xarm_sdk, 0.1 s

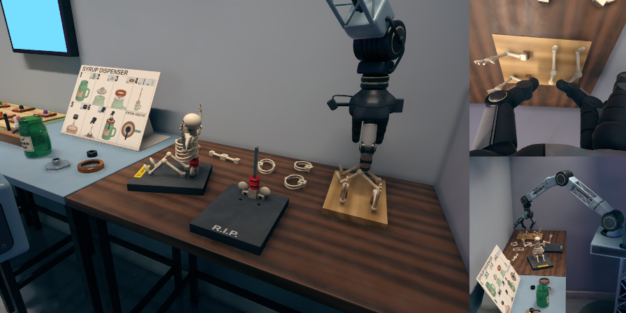R 862 -247 112, 3 -9 -100, 96 29 0, 33, tips 0 -30 176, 30 125 157, 0 27 178, -30 124 157. Camera 135 -423 380, 70 60 -38, 66 -75 3
arm.set_servo_cartesian([862.0, -246.9, 112.4, 179.8, 5.5, 106.6])
arm.set_gripper_position(184)
arm.move_thumb(0.0, -29.6, 176.1)
arm.move_index(30.3, 124.5, 157.1)
arm.move_middle(0.0, 26.6, 177.7)
arm.move_ring(-30.3, 124.3, 157.2)

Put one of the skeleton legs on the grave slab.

arm.set_servo_cartesian([877.5, -259.7, 104.2, 179.2, 6.2, 106.0])
arm.set_gripper_position(182)
arm.move_thumb(0.0, -29.5, 176.2)
arm.move_index(30.3, 124.9, 157.4)
arm.move_middle(0.0, 26.2, 177.8)
arm.move_ring(-30.3, 124.2, 157.3)
